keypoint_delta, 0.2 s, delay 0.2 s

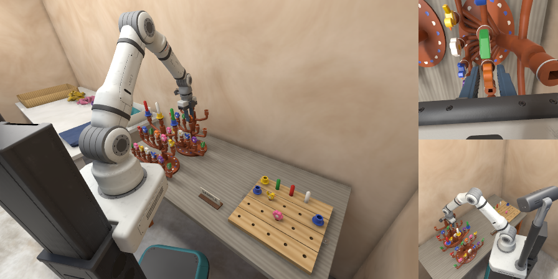R -151 470 1006, 1 100 1, 62 -1 78, 27. Base. Camera 667, -4 53 85, 100 8 0

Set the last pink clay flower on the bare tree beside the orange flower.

R511459482501500500501500500 B500500500
